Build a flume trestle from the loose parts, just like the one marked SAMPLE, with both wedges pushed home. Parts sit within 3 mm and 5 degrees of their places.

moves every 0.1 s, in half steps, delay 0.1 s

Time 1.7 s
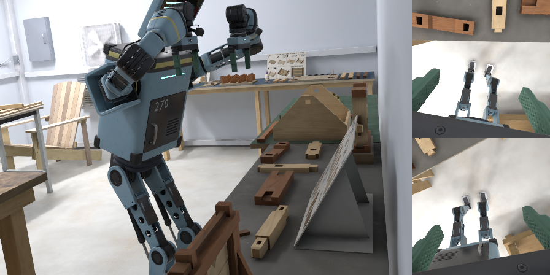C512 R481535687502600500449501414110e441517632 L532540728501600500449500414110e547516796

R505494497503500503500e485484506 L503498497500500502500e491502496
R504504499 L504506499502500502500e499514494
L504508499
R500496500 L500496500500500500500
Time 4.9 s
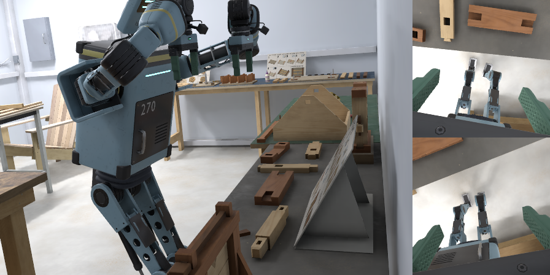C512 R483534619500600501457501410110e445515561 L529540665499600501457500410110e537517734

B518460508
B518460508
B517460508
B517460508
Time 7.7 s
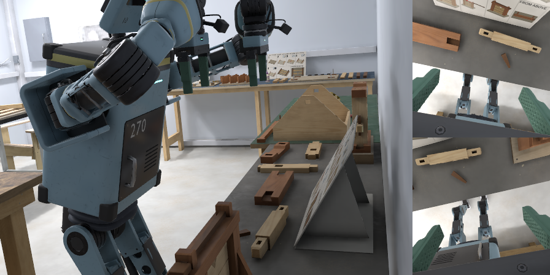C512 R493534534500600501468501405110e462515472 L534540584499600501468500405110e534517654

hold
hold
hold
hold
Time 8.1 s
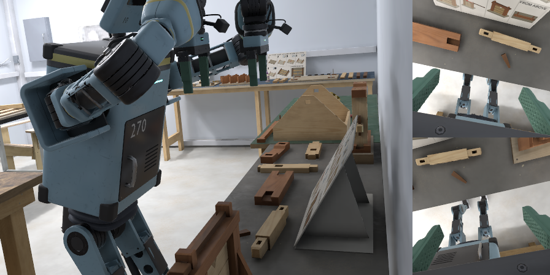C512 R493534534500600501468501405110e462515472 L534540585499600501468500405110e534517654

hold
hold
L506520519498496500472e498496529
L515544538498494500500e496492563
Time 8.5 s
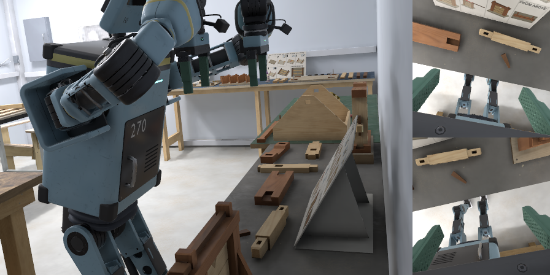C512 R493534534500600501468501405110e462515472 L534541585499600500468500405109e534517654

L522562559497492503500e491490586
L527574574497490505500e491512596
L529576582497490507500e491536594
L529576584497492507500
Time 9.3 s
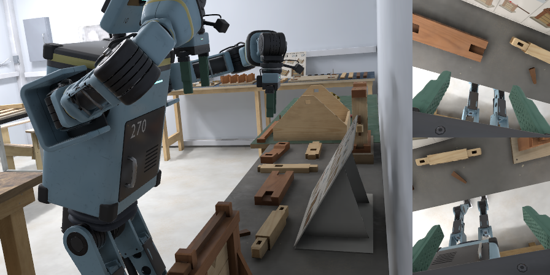C512 R493534534500600501468501405110e462516472 L546574621489599496480494402082e527530694

L529570592502498510500e466528559
L530568594501500512500
L528566596503500514500
L526566595506500515500
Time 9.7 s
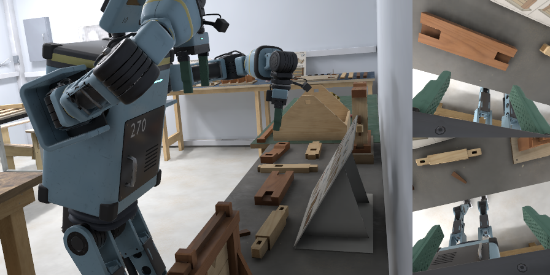C512 R493534534500600501468501405110e462515472 L551587639482598497481493402082e521535704

L526562597506502515500
L525560599506504515500
L525560601506504517500
L525558601508506517500e497512503
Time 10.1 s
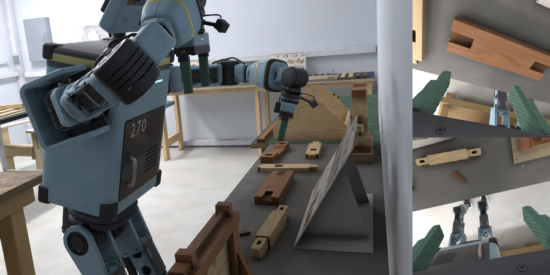C512 R493534534500600501468501405110e462515472 L557603663468595502480495402082e516542710

L523558601508508519500e506510492
L521554602508508519500
L519552600511508520500
L516546597513510520500
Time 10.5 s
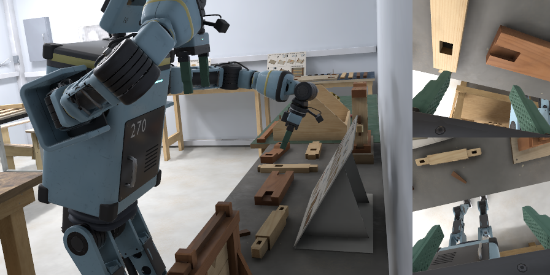C512 R493534534500600501468501405110e462515472 L562615686454588509475497403082e518545708

L511536575510508516500
L508524552507506511500
L504512526505504505500
hold
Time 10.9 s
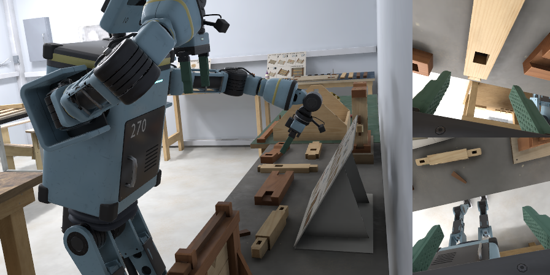C512 R493534534500600501468501405110e462515472 L563620698446583516471499404082e521549703

hold
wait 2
L502500500
hold
L502500500
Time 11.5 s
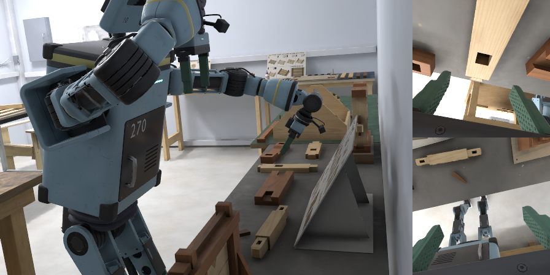C512 R493534534500600501468501405110e462515472 L563620698447583516470500404082e521549702

hold
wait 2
L484520504
L467544510
L454558515
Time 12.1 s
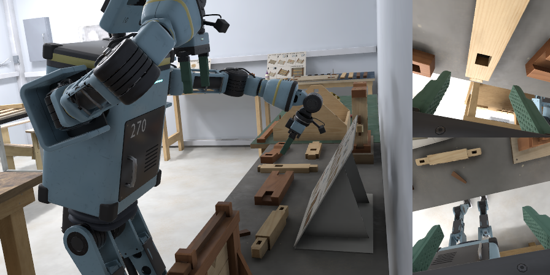C512 R493534534500600501468501405110e462515472 L561623699447583517470500404082e520551705

L453562517
L458558514e484510518
L467548510
L477532505
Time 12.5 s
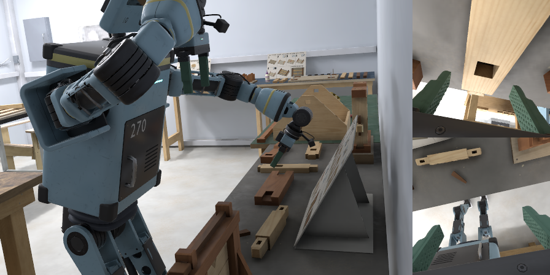C512 R493534534500600501468501405110e462515472 L552636702447583517470500405082e515554709

L485522506
L495510503
hold
hold
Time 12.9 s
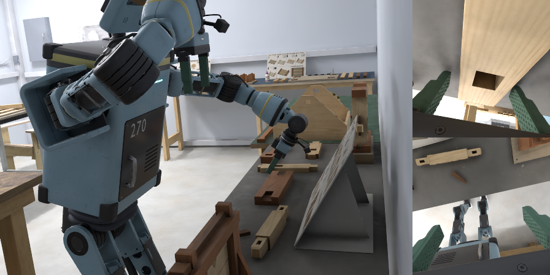C512 R493534534500600501468501405110e462515472 L549640703447583517470500404082e515555710

L500500500500500500461
hold
hold
hold
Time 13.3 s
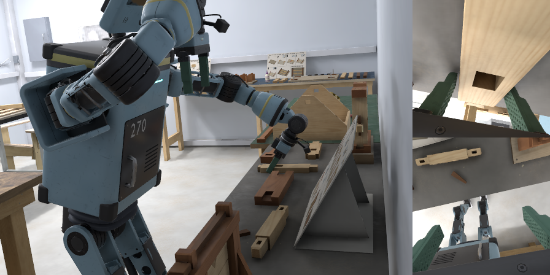C512 R493534534500600501468501405110e462515472 L549640703447583516470500404056e515555710

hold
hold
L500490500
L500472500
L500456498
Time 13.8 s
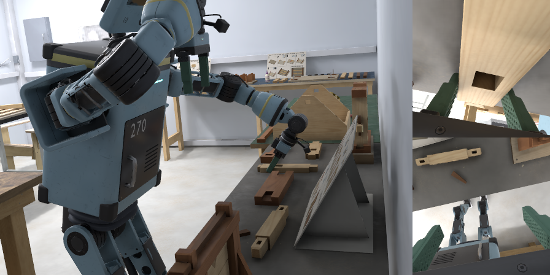C512 R493534534500600501468501405110e462515472 L549640703447583517470500404056e514554710

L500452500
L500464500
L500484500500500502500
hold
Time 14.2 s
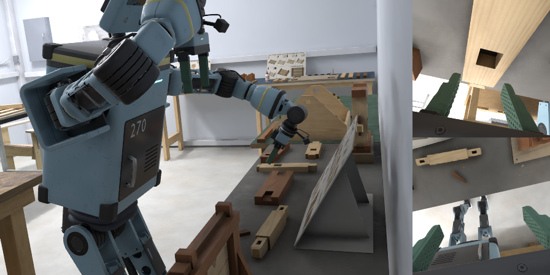C512 R493534534500600501468501405110e462515472 L549630703447583517470500404057e512550713

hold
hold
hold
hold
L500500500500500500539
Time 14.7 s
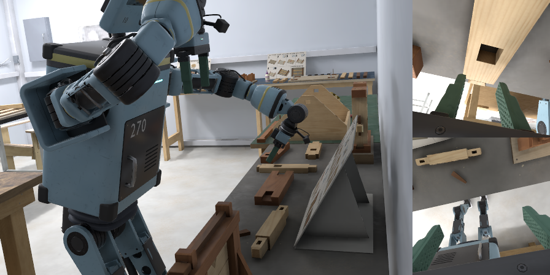C512 R493534534500600501468501405110e462515472 L549630703446583517470500405043e513550713

hold
hold
hold
hold
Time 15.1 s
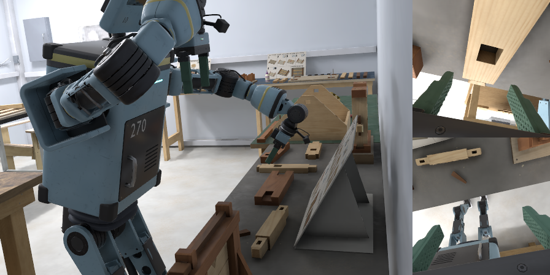C512 R493534534500600501468501405110e462515472 L549630703446583517470500405082e513550713

hold
L500496500
L500472500
L504450501
L527452500493508497500
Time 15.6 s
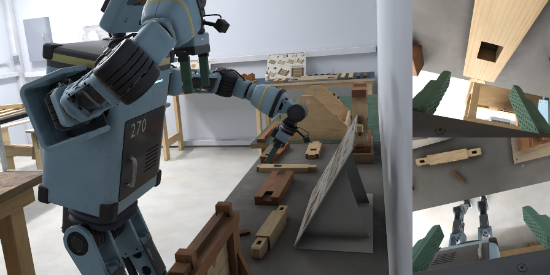C512 R493534534500600501468501405110e462515472 L549628703446583517470500405082e512549714

L549470497489512498500
L550492486498506500500
L538508479509498502500
L519510485508496500500
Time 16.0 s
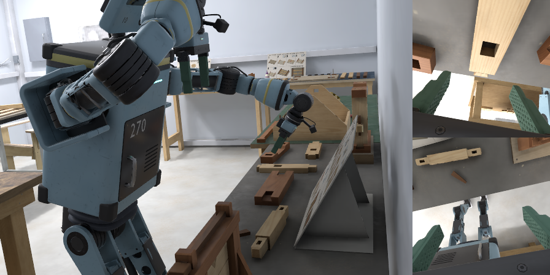C512 R493534534500600501468501405110e462515472 L558621701448583517466498406082e518549707

L505504495
hold
L500500500500500500500
L500500500
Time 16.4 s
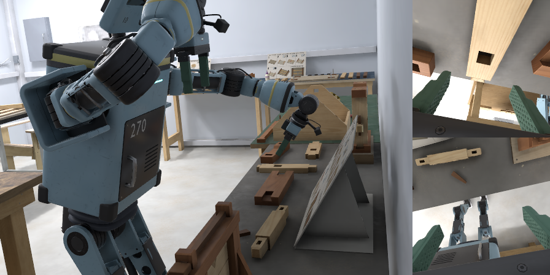C512 R493534534500600501468501405110e462515472 L560622700447583518467500405082e519550706

L498504500
L487520505
L475538508
L467552510
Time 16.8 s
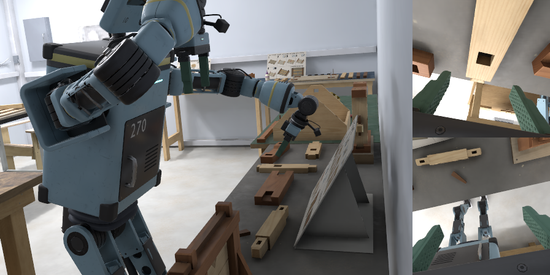C512 R493534534500600501468501405110e462515472 L559624700447583518467500405082e518550707

L465556510500498500500
L468552512
L473542508e493506506
L481530506e497502503
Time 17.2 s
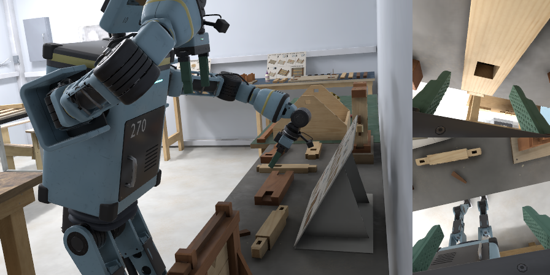C512 R493534534500600501468501405110e462515472 L551635702447583518468500405082e515554710

L488518503
L492510502
hold
hold
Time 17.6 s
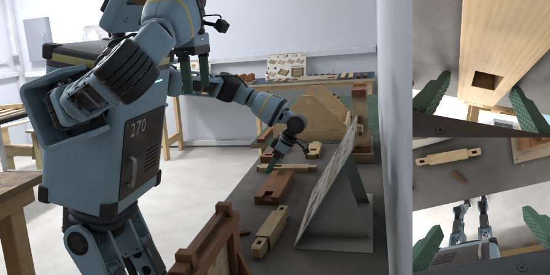C512 R493534534500600501468501405110e462515472 L548640703447583518468500405082e514554710

L500500500500500500461
hold
hold
hold
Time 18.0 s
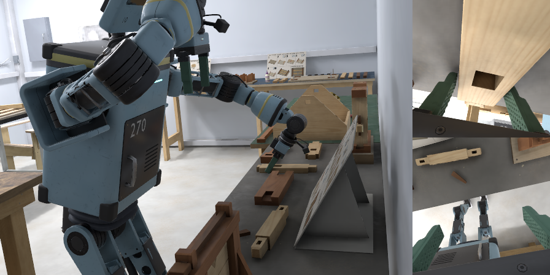C512 R493534534500600501468501405110e462515472 L548640703447583518468500405058e514554710

L500496500
L500480500
L500462500
L500454500
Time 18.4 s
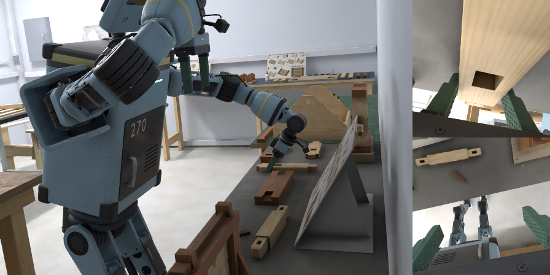C512 R493534534500600501468501405110e462515472 L548637703447583518468500405056e513553712

L500458500
L500474500
L500492500
hold
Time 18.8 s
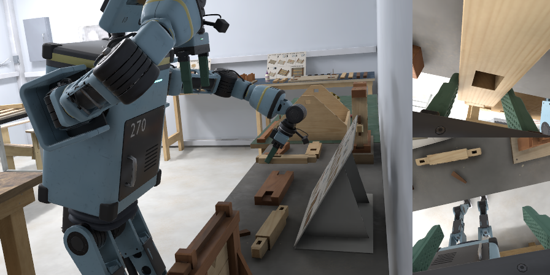C512 R493534534500600501468501405110e462515472 L548630703447583518468500405056e511550714

hold
L490494476487506499500
L478488448472512496500
L467480419457520491500
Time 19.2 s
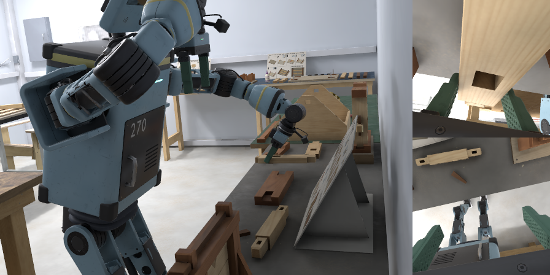C512 R493534534500600501468501405110e462515472 L546629698449585512464492407056e509549716

L461472394444526486500
L463462381439532483500
L466458379436536480500
L469456376437540477500
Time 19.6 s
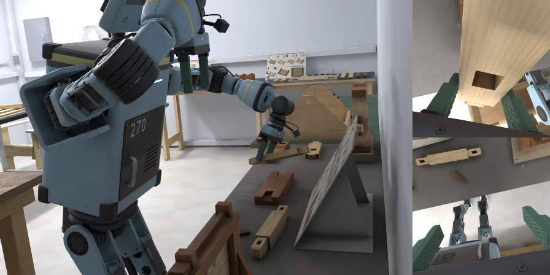C512 R493534534500600501468501405110e462515472 L538622673460590484441461430056e501546723

L472456377441540475500e486490511
L477456374442542472500e498492502
L481460373442542470500e509500494
L482466369443542466500
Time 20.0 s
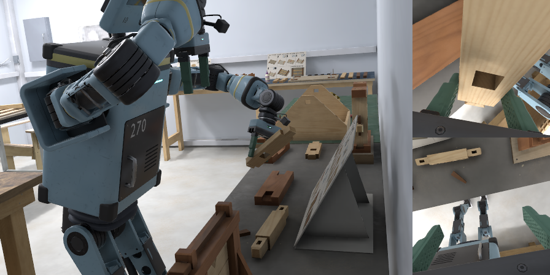C512 R493534534500600501468501405110e462515472 L533612646468584457416454472056e501545724

L484476368445542465500
L490494369446540463500
L495514372446538463500
L500542385446536463500
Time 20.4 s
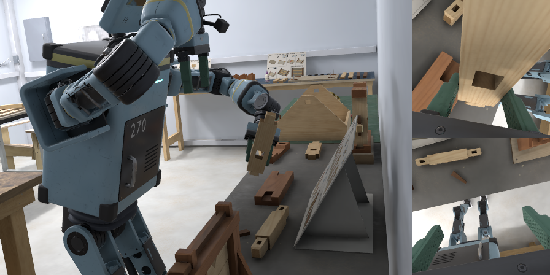C512 R493534534500600501468501405110e462515472 L531610621472572437404473511056e506549720

L505564406451532466500e529568448
L506572437468520477500
L506564464487506489500
L503540485
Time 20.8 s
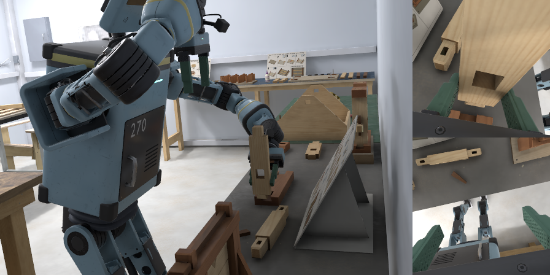C512 R493534534500600501468501405110e462515472 L531625603472557423406499534056e512565707

L501514496500500498500
hold
hold
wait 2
L507496511497500503500
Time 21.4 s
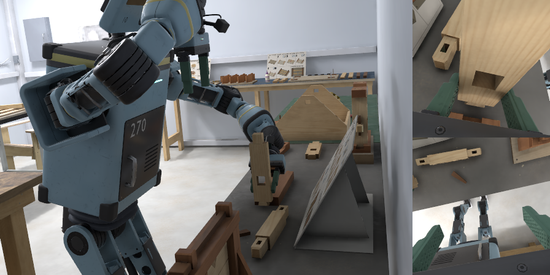C512 R493534534500600501468501405110e462515472 L532627602472557423406500534056e513566707

L511492522495500505500
L512494524
L508498517
L503502514
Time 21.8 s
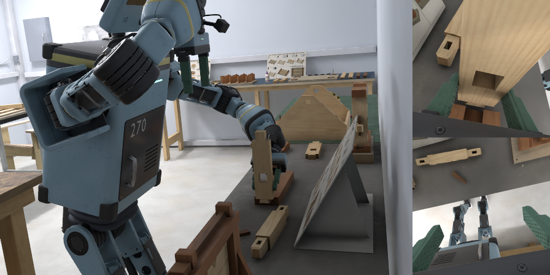C512 R493534534500600501468501405110e462515472 L534626606471555422406498534056e511566709

L502504510
L505504511
L505504511
L506502515
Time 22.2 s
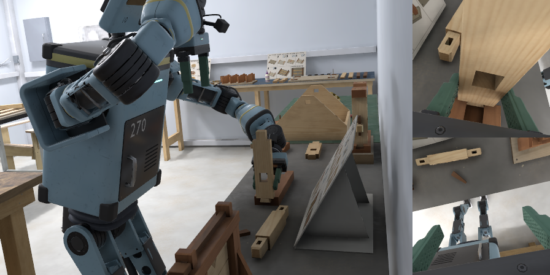C512 R493534534500600501468501405110e462515472 L534626608471555421406499534056e510566710

L506502515
L504502509
hold
hold
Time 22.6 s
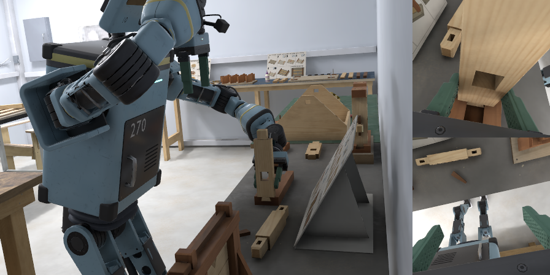C512 R493534534500600501468501405110e462515472 L535626611471555422406499534056e509566710

L506502519
L514504536
L515504540e493488514
L514504536
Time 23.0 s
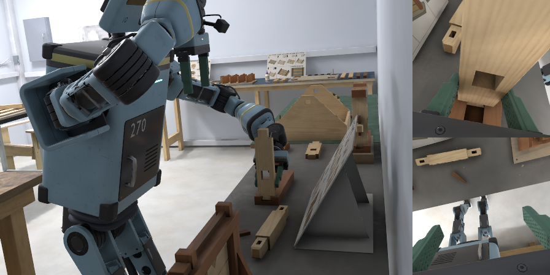C512 R493534534500600501468501405110e462515472 L537626615471554421406499534056e508564713

L510504526
L506504517
L504504509
hold
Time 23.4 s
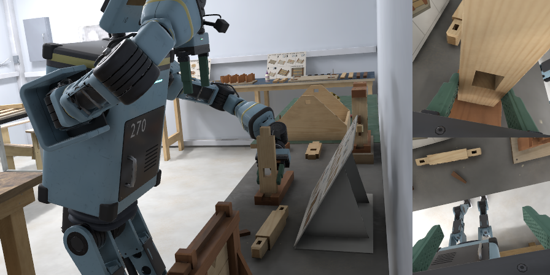C512 R493534534500600501468501405110e462515472 L538626620471554421406499534056e507563714

hold
L501504504502500500523
hold
hold
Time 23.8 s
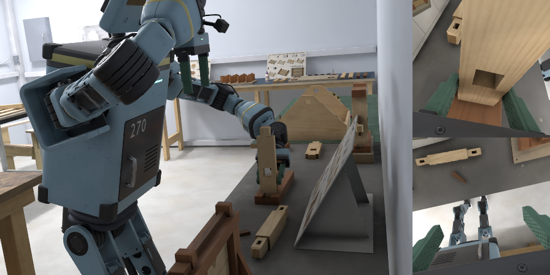C512 R493534534500600501468501405110e462516472 L539627621471555422406499534074e507563714

hold
L500496502
L509484521
L516468543502498500486
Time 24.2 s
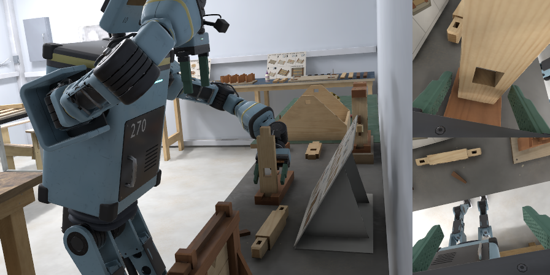C512 R493534534500600501468501405110e462515472 L539625622471555422406499534079e507562715

L518458551510496500500
L515448546520496499500
L510426535534498496500
L508404527544498496500
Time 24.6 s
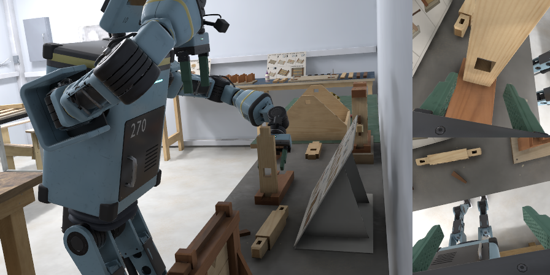C512 R493534534500600501468501405110e462515472 L543613632474567430405495531065e504553720

L507392515544500496500
L507390503542504494500e530460481
L509392484538508495500e550464460
L512398462534512494500e566468440
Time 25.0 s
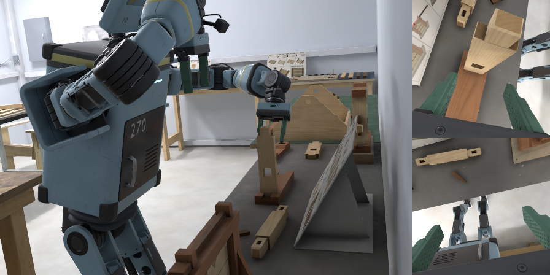C512 R493534534500600501468501405110e462515472 L545589633476586455405489530065e509544717

L516416437527518494500
L520434415523522493500
L522462399516526490500
L522492390512528489500
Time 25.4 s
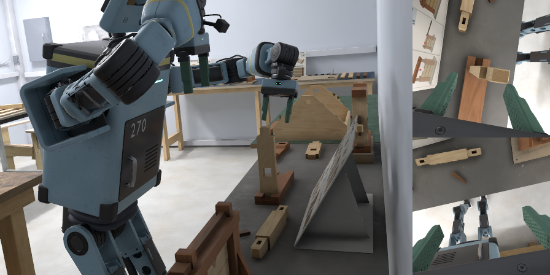C512 R493534534500600501468501405110e462515472 L549575616476594475410489543065e526539696

L522520390507530486500e548496388
L523540396501528485500e534504400
L523558402498518490500e525518410
L521566411e516526418
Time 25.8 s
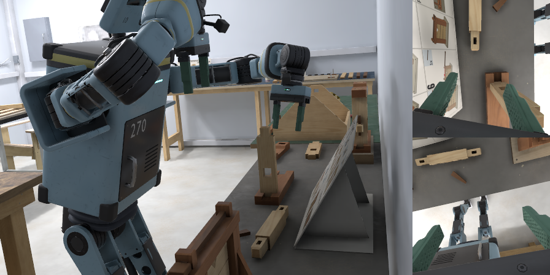C512 R493534534500600501468501405110e462515472 L554582593480596482420494559065e535540673

L517564432
L514552454500500498500
L507534478
hold
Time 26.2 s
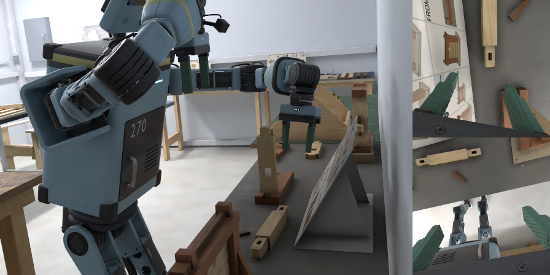C512 R493534534500600501468501405110e462515472 L557593582480596482420494560065e536544662

hold
hold
hold
hold
hold
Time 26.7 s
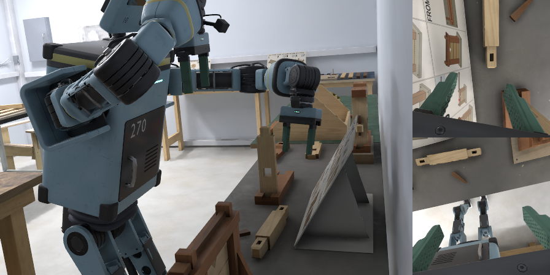C512 R493534534500600501468501405110e462515472 L557593582481596482420495560065e536545662

L498500502
hold
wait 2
B499498500
B495493500
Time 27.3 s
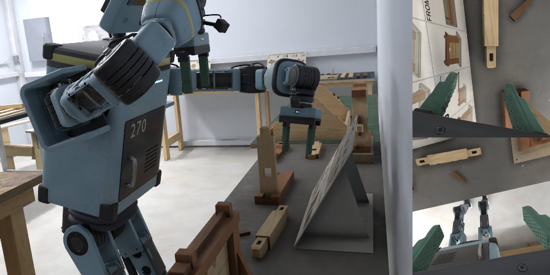C512 R493534534500600501468501405110e462515472 L557593582481596482420495560065e536545662

B490486500
B484479499
B480473499
B478469499
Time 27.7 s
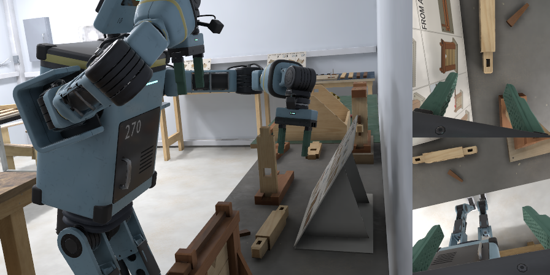C512 R488534531500600501468501405110e457515468 L552594579480596482420495560065e531545658

B477468499
B477468499
B479471499
L500500500 B482475499
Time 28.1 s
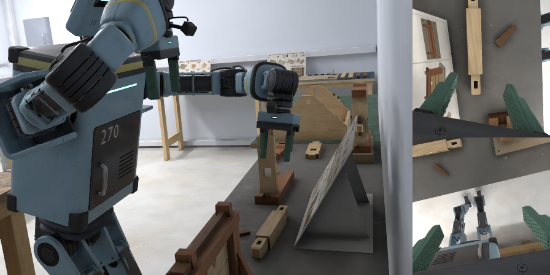C512 R473534520500600501467501405110e442515458 L537593568480596482420495560065e517545648

B486480499
B491487500
B496495500
hold
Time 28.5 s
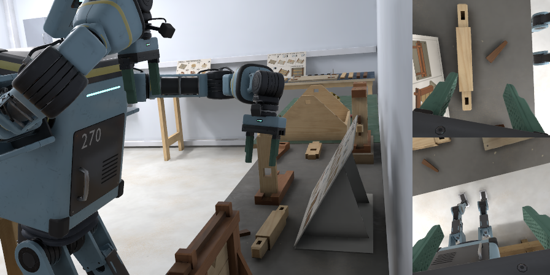C512 R463534513500600501467501405110e432515451 L527593560481596482420495560065e508545641

hold
hold
hold
hold
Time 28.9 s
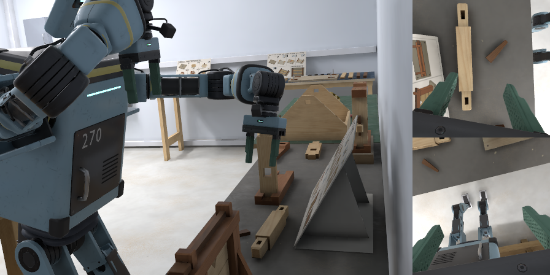C512 R464534514500600501467501405110e433515452 L528593561480596482420495560065e508545641

hold
hold
L503516493498496500500
L502536483494490499500
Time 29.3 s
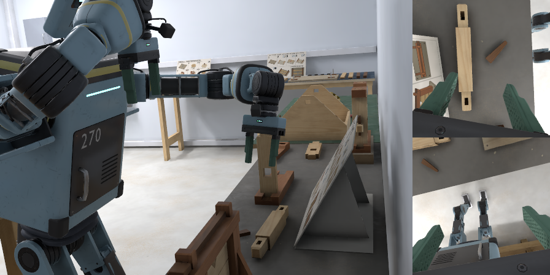C512 R464534513500600501467501406110e433515452 L528593561480596482420495560065e508545641

L504560474492484500500
L509574467490480500500
L510582463490480502500
L508580463490480502500
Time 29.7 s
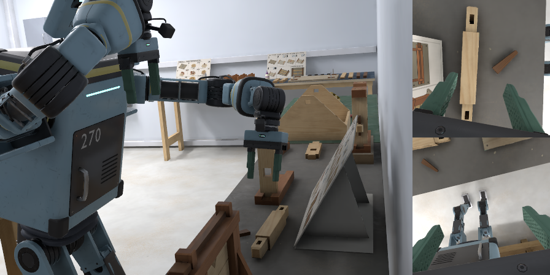C512 R464534513500600501467501406110e433515452 L529605556483595475414498551065e507552640

L506564472490482500500e491532490
L504544481492488500500e495520495
L504522489496494499500
hold
